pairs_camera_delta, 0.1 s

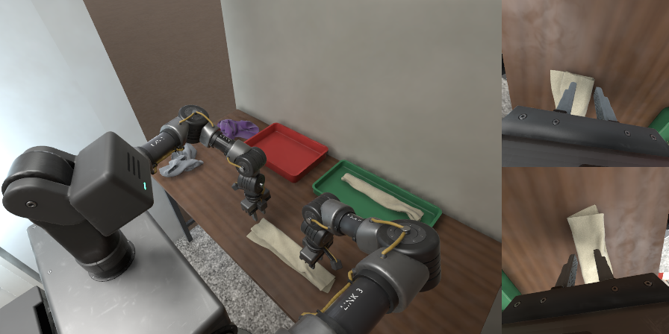R 219 317 896, 15 68 72, -72 57 -39, 32. L 33 188 1055, 15 68 72, 72 -57 39, 34. Base. Camera 1755, -9 -72 -68

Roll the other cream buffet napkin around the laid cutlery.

R: position x=+7 y=-8 z=+2 rotation rx=-2.7 ry=-2.0 rz=+2.5 grip=+3 | L: position x=+8 y=-8 z=+2 rotation rx=-3.2 ry=-1.8 rz=+2.3
